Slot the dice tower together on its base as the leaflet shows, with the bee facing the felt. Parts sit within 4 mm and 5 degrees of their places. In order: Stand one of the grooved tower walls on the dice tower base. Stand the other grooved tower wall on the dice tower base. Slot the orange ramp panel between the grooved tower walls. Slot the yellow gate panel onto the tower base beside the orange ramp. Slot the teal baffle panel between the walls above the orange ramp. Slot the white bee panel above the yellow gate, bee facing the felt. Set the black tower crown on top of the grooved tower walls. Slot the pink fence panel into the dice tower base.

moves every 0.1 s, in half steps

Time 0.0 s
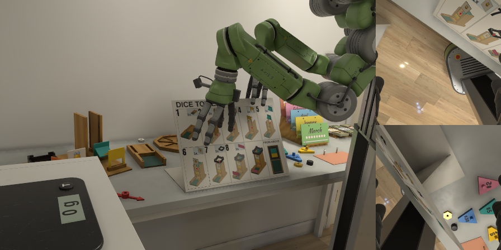C515 R567549542492599493506508600126t518426647i518574647m482574647r482426647e643516551 L522560463490599510553497585126t518574647i518426647m482426647r482574647e597532455

R502500499 L502500499
R498490499
R492476494499500502500
R483460491498500507500
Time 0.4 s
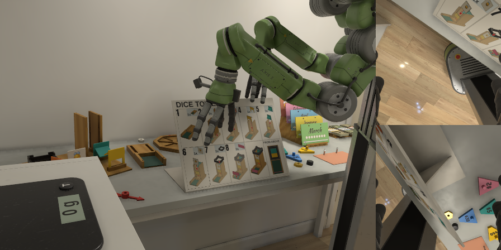C515 R565546541491599492506508599126t518426647i518574647m482574647r482426647e642515551 L522560463490599510553497585126t518574647i518426647m482426647r482574647e597532455

R474446489497502509500
R457446503497506511500
R440458522500514515500
R428470545503522518500
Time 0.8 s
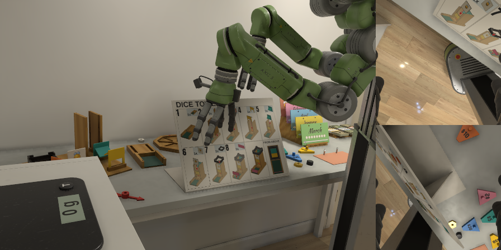C515 R554536543481598493512510599126t518426647i518574647m482574647r482426647e634513550 L522560463490599510553497585126t518574647i518426647m482426647r482574647e597532455

R423480563505526517500e449508497
R427486576505528515500
R436488584504530513500e453504504
R447490593505532511500e458502506
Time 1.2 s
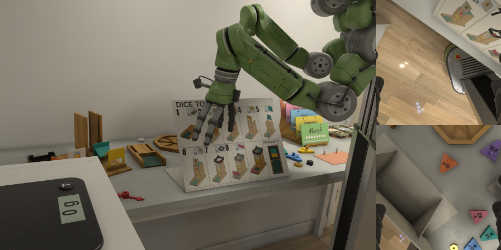C515 R539533560471596500532509594126t518426647i518574647m482574647r482426647e623514550 L522560463490599510553497585126t518574647i518426647m482426647r482574647e598532455

R459492598505534509500e462502512
R473496602504536507500
R484498607504536507500
R500502609504536505500
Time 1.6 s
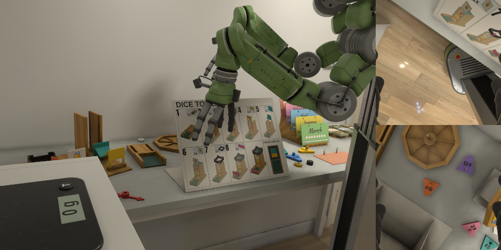C515 R533533582468594510554509584126t518426647i518574647m482574647r482426647e615514553 L522560463490599510553497585126t518574647i518426647m482426647r482574647e597532455

R512508609501538502500
R524510608500538500500
R536508604500538500500
R551506598501538502500 L502498499
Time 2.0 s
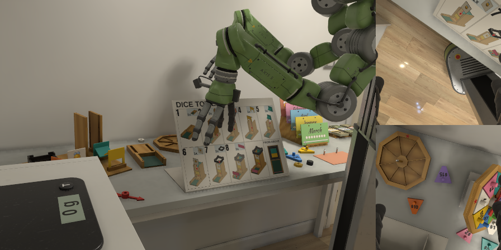C515 R539534605472594517574510566126t518426647i518574647m482574647r482426647e612515558 L522560463490599510553497585126t518574647i518426647m482426647r482574647e598532455

R563504590501538502500
R576502579501538502500
R585502568500536500500
R593500558500536500500
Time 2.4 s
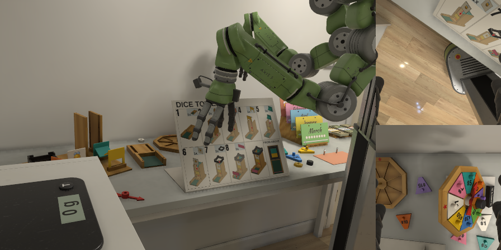C515 R555535621476594523589512544126t518426647i518574647m482574647r482426647e615516560 L522560463490599510553497585126t518574647i518426647m482426647r482574647e597532455

R599500549500538500500
R603500542500538500500
R605500537498538501500
R605500531498538501500
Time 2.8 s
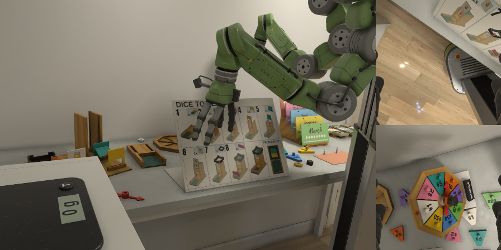C515 R576535631482594528597514518126t518426647i518574647m482574647r482426647e621516557 L522560463490599510553497585126t518574647i518426647m482426647r482574647e597532455

R607500528500540500500
R609500523500540500500
R610500519500540500500
R611500514500542500500
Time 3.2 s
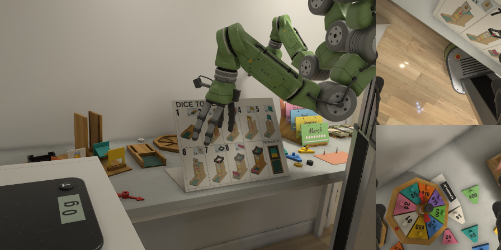C515 R599535636489594532598515489126t518426647i518574647m482574647r482426647e624517554 L522560463490599510553497585126t518574647i518426647m482426647r482574647e597532455

R609500509500542500500
R603502502500540500500
R596500498500536500500
R576500496500528500500
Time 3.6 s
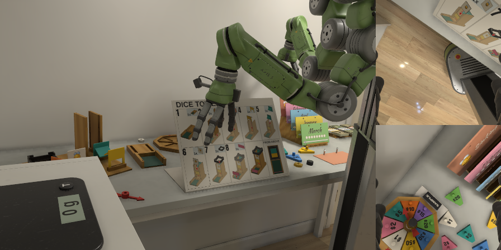C515 R620535637497594534591516463126t518426647i518574647m482574647r482426647e625518551 L522560463490599510553497585126t518574647i518426647m482426647r482574647e597532455

R553500496500520500500
R530502497499512498500
R512500498
hold
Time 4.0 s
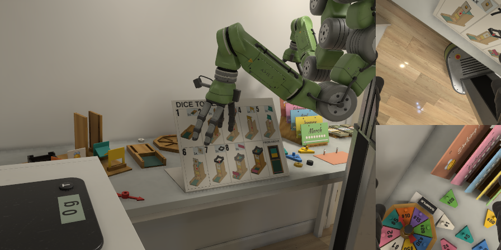C515 R625535636500594534588516456126t518426647i518574647m482574647r482426647e625518550 L522560463490599510553497585126t518574647i518426647m482426647r482574647e597532455

hold
hold
B502502499
B506507496
B511514491
